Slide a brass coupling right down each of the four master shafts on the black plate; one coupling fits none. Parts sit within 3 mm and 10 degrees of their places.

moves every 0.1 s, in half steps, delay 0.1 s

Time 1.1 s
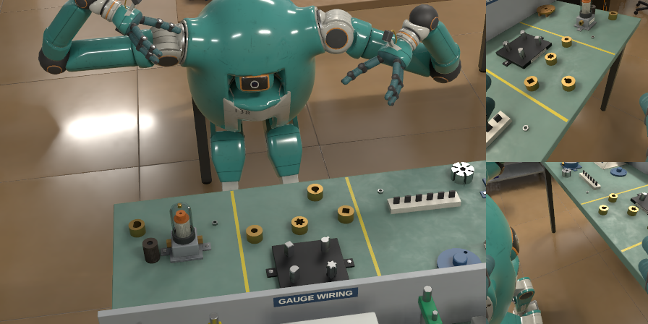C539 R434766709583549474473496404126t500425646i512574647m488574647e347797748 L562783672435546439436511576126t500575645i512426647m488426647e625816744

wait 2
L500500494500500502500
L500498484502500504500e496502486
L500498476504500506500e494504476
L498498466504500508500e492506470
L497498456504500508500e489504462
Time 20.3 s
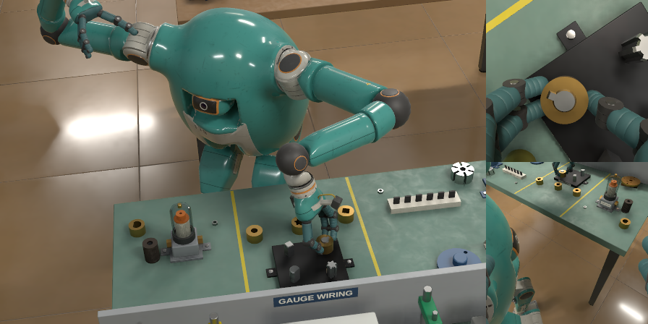C539 R397766714561549438430496429126t500425646i512574647m488574647e340797790 L529830585528595488452503412030t500523645i512476646m488476646e570777639

L498508501
hold
hold
L500498500
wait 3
Lt500470487i500527489
L500500500t500485495i500513496m500513496
Lt500501500i500500501m500500501
Lt500502500i500498500m500498500
Lt500502500i500497500m500497500
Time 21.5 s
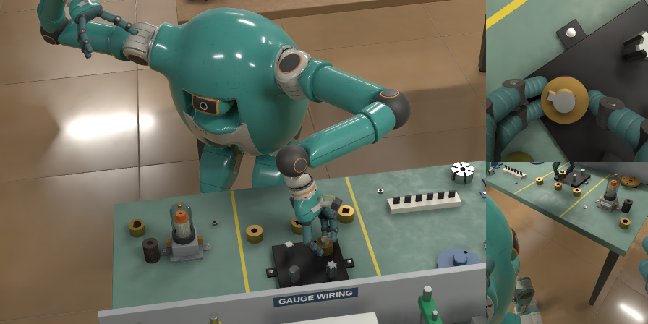C539 R397766714561549438430496429126t500425646i512574647m488574647e340797790 L529831585528595488452503412034t500525645i512475647m488475647e570778639

Lt500503499i500496499m500497499
Lt500507500i500493500m500493500
Lt500507500
Li500496500m500496500
hold
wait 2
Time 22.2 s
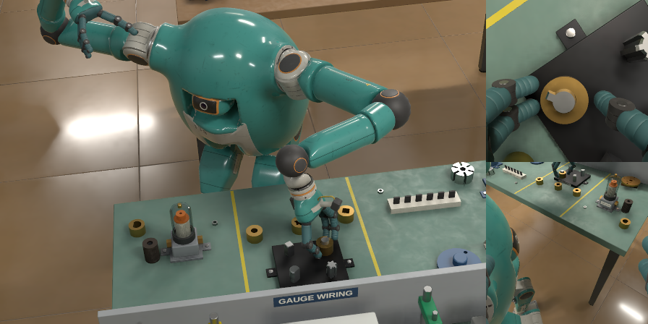C539 R397766714561549438430496429126t500425646i512574647m488574647e340797790 L529831585528595488452503412048t500533645i512467646m488468646e570778639

L500486500
L501468502500504500500
L498452505499524498500
L495444512499548498500
L487446527497564499500
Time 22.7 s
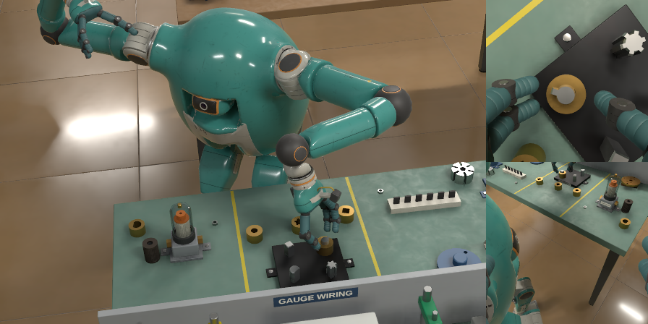C539 R397766714561549438430496429126t500425646i512574647m488574647e340797790 L529823586526595484441503419049t500533645i512467646m488468646e571776640

L478452543497572499500
L471464556497574499500
L468476560498572501500
L469484557500566500500
L473486551501560502500
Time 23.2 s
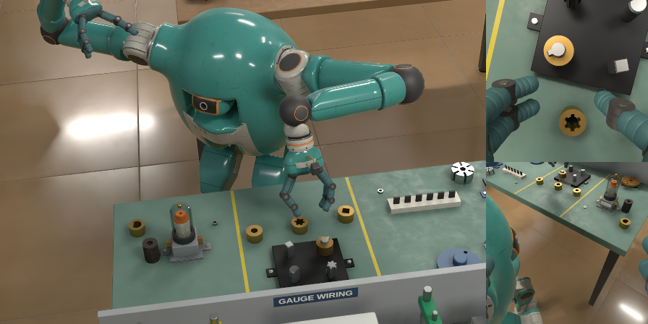C539 R397766714561549438430496429126t500425646i512574647m488574647e340797790 L521813599510594468404501473049t500533645i512467646m488468646e580768651

L478490539499548503500
L484492526498532501500
L493496513500516500500
hold
L500500500
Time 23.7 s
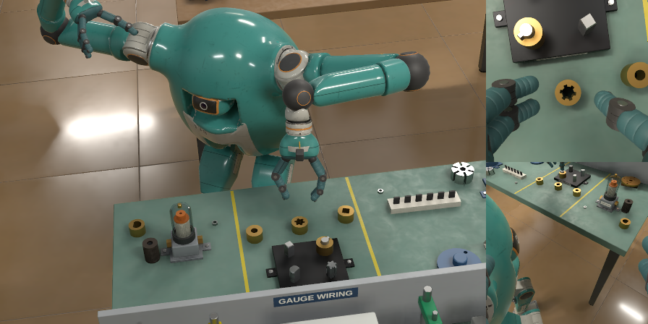C539 R397766714561549438430496429126t500425646i512574647m488574647e340797790 L517810606498594465400500506049t500533645i512467646m488468646e584765659

hold
L500504500
L497518504503500501500
L496536505
L494552506
L495560507503502501500
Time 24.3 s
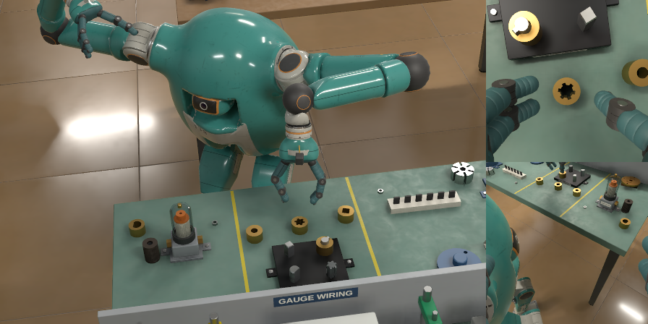C539 R397766714561549438430496429126t500425646i512574647m488574647e340797790 L516815607498594466400500505049t500533645i512467646m488468646e584765659

L497552506
L499536503
L498520501
hold
L500500500
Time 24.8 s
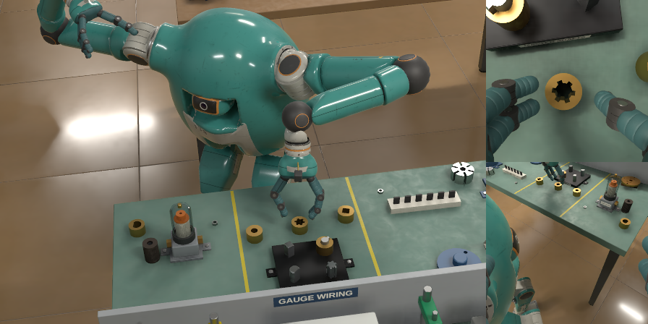C539 R397766714561549438430496429126t500425646i512574647m488574647e340797790 L515826608498595468400500506049t500533645i512467646m488468646e584766658

hold
L500502500
L499516498
L501532497
L502538499
L500532500
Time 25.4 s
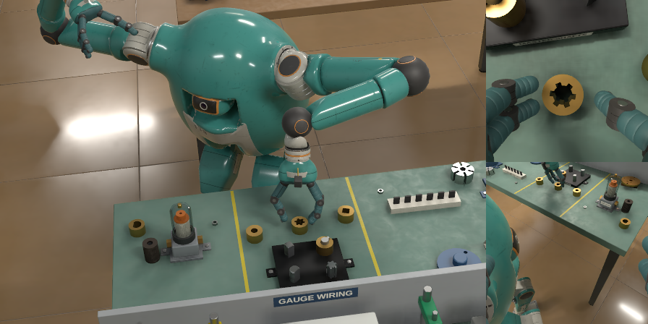C539 R397766714561549438430496429126t500425646i512574647m488574647e340797790 L515831607498595467400500506049t500533645i512467646m488468646e584767657

L498518501
hold
L500500500
hold
Lt500497500i500504500m500504500
Lt500496500i500505500
Lm500504500
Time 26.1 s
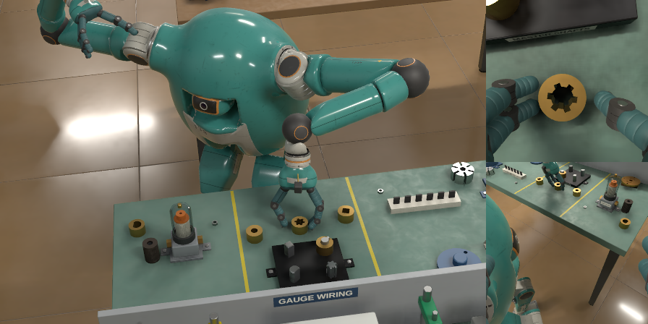C539 R397766714561549438430496429126t500425646i512574647m488574647e340797790 L515835607498594467400500506048t500533645i512468646m488468646e583768656

Lt500496500i500505500m500504500
Lt500496500i500501500m500504500
Li500499500m500504500
Lt500496500m500504500
Lt500496500m500501500
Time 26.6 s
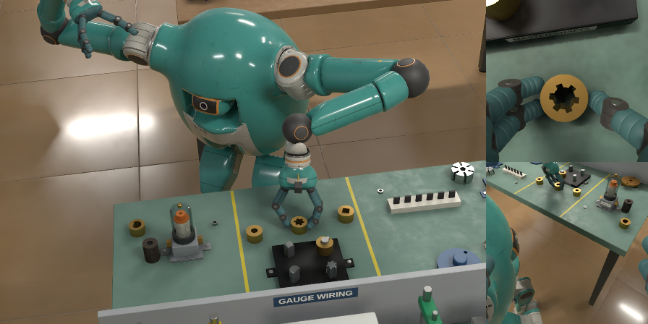C539 R397766714561549438430496429126t500425646i512574647m488574647e340797790 L515835607498594467400500506037t500527645i512472646m488474646e583768657

Lm500499500
Lt500492498i500508499m500507499
Lt500484494i500515496m500515496
Lt500477490i500520494m500522493
L500496500t500477490
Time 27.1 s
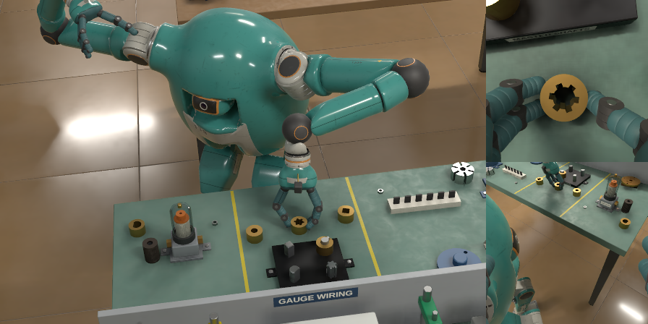C539 R397766714561549438430496429126t500425646i512574647m488574647e340797790 L515835607498594467400500506032t500523645i512474646m488475646e583768656

L500478500i500518495m500521493
L501456497500498500500
L502438492500492500500
L507430483502484499500t500474489i500520494m500523492
L517440455501478497500t500471486i500523492m500526490
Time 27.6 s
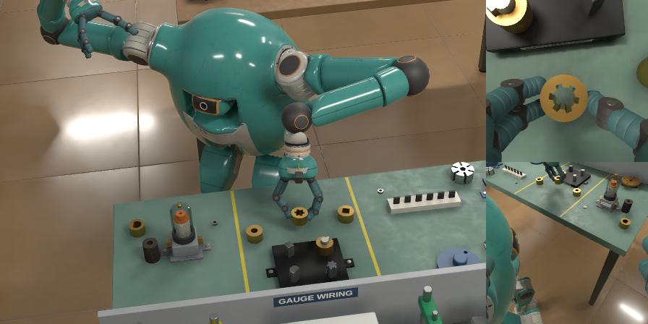C539 R397766714561549438430496429126t500425646i512574647m488574647e340797790 L516824606499595468400500502031t500523644i512475646m488476646e583767657

L524460431501476497500t500468485i500525491m500528489
L530480416502474499500t500469484e480514467
L532494411500474500500e478512467
L532498411499476498500
L531500413499476498500
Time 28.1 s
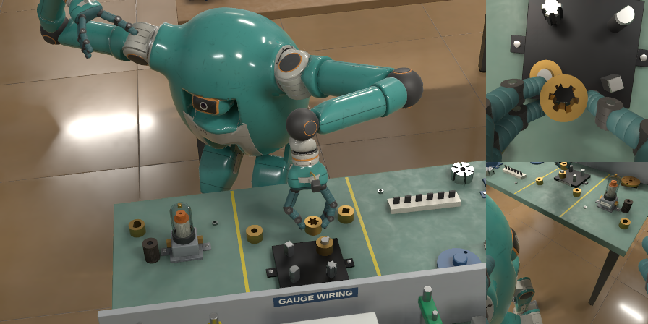C539 R397766714561549438430496429126t500425646i512574647m488574647e340797790 L523817586507595470402500479030t500522644i512475646m488476646e579770649

L529500419499478498500
L527500427499480498500
L522506443499484498500
L514510459499488498500
L507512478
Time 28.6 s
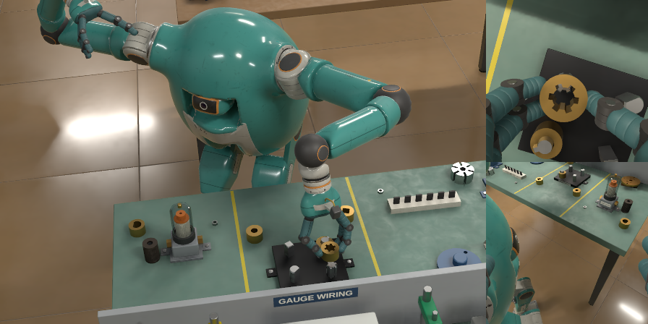C539 R397766714561549438430496429126t500425646i512574647m488574647e340797790 L531818567513596473408502461030t500522644i512475646m488476646e571775640

L502512495
L500508500
hold
hold
hold
L500500504
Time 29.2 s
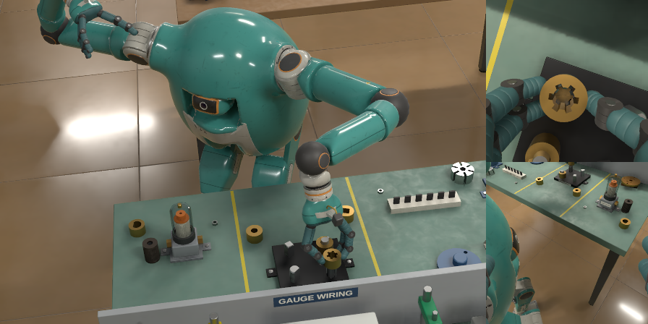C539 R397766714561549438430496429126t500425646i512574647m488574647e340797790 L532821565514595473408502460030t500522644i512475646m488476646e569776638

L501504506498500501500
L500508504
L499508503
L499508503500502500500
L501510502
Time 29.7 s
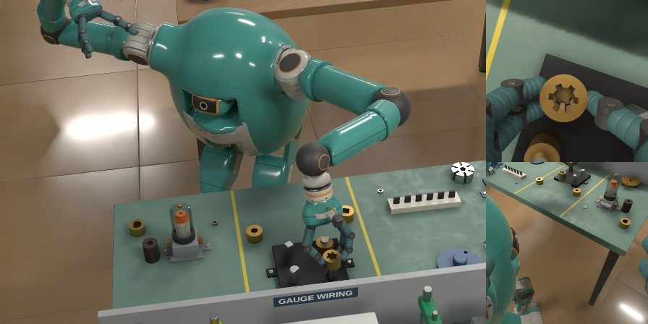C539 R397766714561549438430496429126t500425646i512574647m488574647e340797790 L532823566513595472408501460030t500522644i512475646m488476646e570776639

L500510500
L500510500
L500510500
L500508500
L500508500
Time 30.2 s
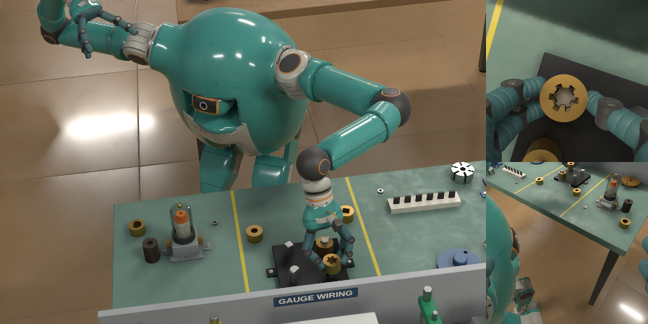C539 R397766714561549438430496429126t500425646i512574647m488574647e340797790 L532826566513595472408501460030t500522644i512475646m488476646e571777639

L500510500
L498510501
L499510503
L501510502
L500510500
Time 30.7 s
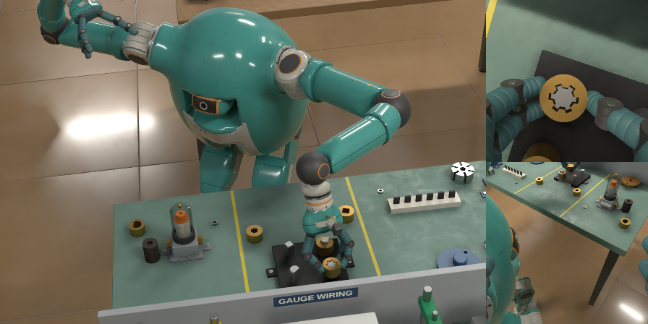C539 R397766714561549438430496429126t500425646i512574647m488574647e340797790 L532829566513595472408501460030t500522644i512475646m488476646e571778639

L500510500
L500508500
L500504500
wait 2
L500502500t500482494i500515496m500517495
Lt500498500i500502500m500502500
Lt500501500i500499500m500499500
Lt500502500i500497500m500497500
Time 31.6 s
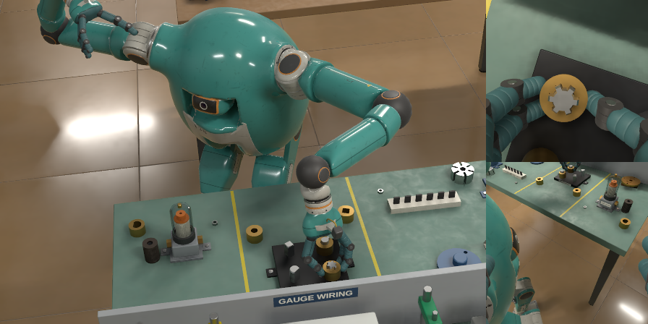C539 R397766714561549438430496429126t500425646i512574647m488574647e340797790 L532831566514595472408501460032t500523645i512474647m488475647e571779639

Lt500503500i500497500m500497500
Lt500507500i500494500m500494500
Lt500509500i500494500m500494500
Lt500507501i500497500
Lm500498500
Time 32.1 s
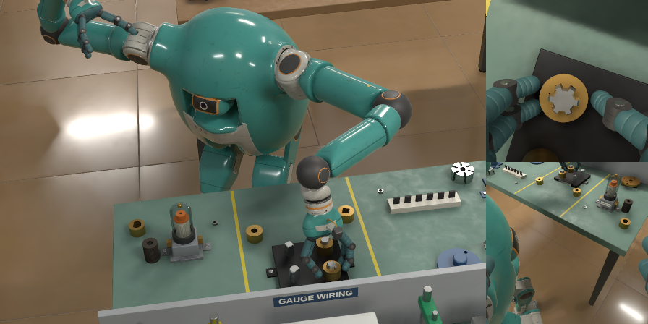C539 R397766714561549438430496429126t500425646i512574647m488574647e340797790 L532831566514595472408502460046t500531645i512467646m488469647e571779639

hold
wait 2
L500478500
L501452502
L505434513500502500500
L510432531500504500500
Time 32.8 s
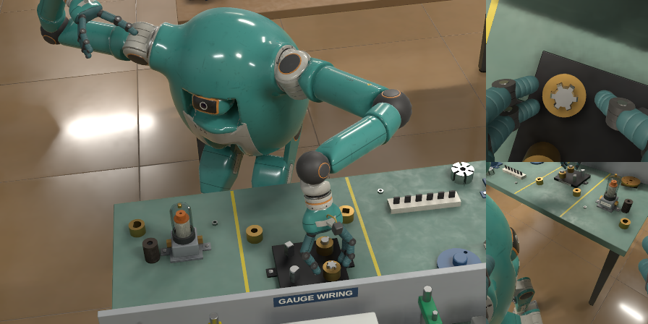C539 R397766714561549438430496429126t500425646i512574647m488574647e340797790 L532826566513595472408501460049t500534646i512467646m488468647e571777639

L516446560498508501500
L522466584498510501500
L525480595498508501500
L527486599500508500500
L527490599500510500500e542462593
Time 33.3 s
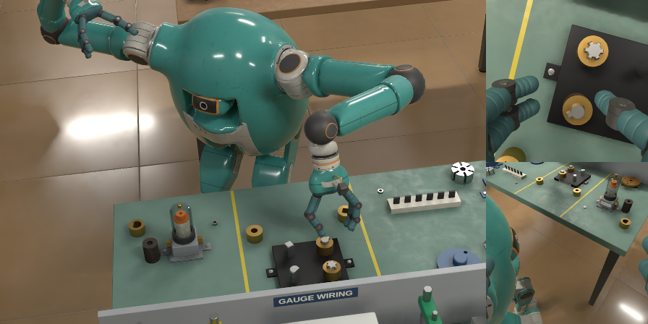C539 R397766714561549438430496429126t500425646i512574647m488574647e340797790 L536813584511594469406500467049t500534646i512467646m488468647e582768654

L525490598500510500500e536464598
L523490590501508502500e528470596
L521490579500506500500e521476586
L517492561500506500500
L512496544
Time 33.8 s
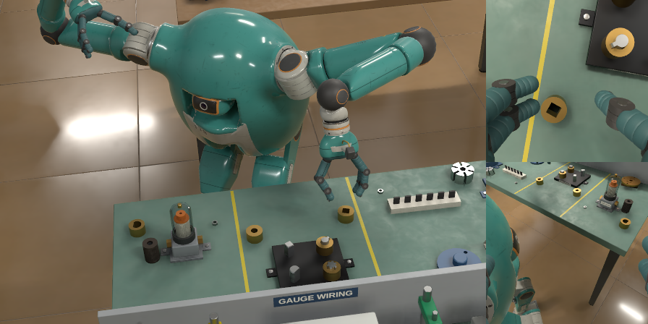C539 R397766714561549438430496429126t500425646i512574647m488574647e340797790 L542810609509594467403500474049t500534646i512467646m488468647e591759680

L507498521
hold
L499500498
L499500498500502500500
L500500500
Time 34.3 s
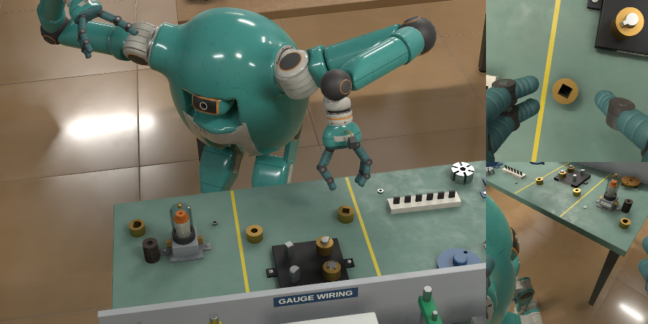C539 R397766714561549438430496429126t500425646i512574647m488574647e340797790 L544810615508594467403500476049t500534646i512467646m488468647e592757687

hold
L500504500
L500518500501498502500
L499536503503494501500
L497552504504492500500
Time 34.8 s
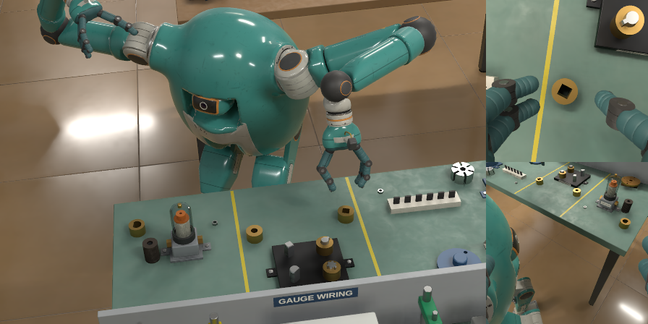C539 R397766714561549438430496429126t500425646i512574647m488574647e340797790 L544811615508594467403500476049t500534646i512467646m488468647e592757687

L496560505505494502500
L497550504504494503500
L498536501
L498520501500498500500
hold
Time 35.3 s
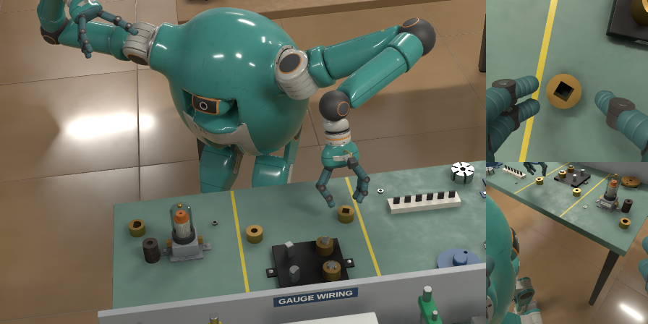C539 R397766714561549438430496429126t500425646i512574647m488574647e340797790 L543825616509595470404500471049t500534646i512467646m488468647e591757684

hold
hold
L500518500
L501536502e500508491
L501540502501500502500
